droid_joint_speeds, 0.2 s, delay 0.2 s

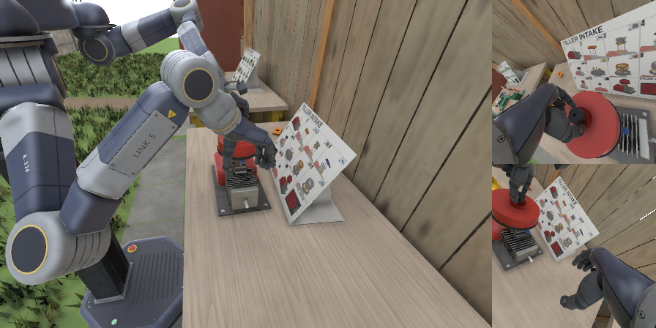R joints 66 55 -53 108 63 -94 -6, 466 -290 324, 0 0 -100, 91 42 0, 68, tips 15 5 124, 21 88 125, 4 88 125, -13 89 121, -28 91 109. L joints 0 105 -113 85 76 -89 124, 506 10 281, 0 1 -100, -77 -64 -1, 24, tips 16 -20 124, 15 -74 125, 7 -45 63, -10 -42 56, -22 -42 51. Torso joints 633. Base. Camera 380 -688 606, 18 81 -56, 98 -21 1

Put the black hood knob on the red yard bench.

[0.01, -0.02, -0.01, 0.00, -0.01, 0.01, -0.01, 0.29, 0.000, 0.000, 0.000, 0.000, 0.000, 0.000, 0.000, 0.000, 0.000, 0.000, 0.000, 0.000, 0.000, 0.000, 0.000, 0.77, 0.02, 0.05, 0.37, -0.26, 1.46, -1.85, 0.74, -0.006, -0.001, 0.000, 0.000, 0.000, 0.000, 0.000, -0.003, 0.018, 0.000, -0.002, -0.006, 0.001, 0.002, 0.009, 0.005, 0.000, 0.000, 0.00]
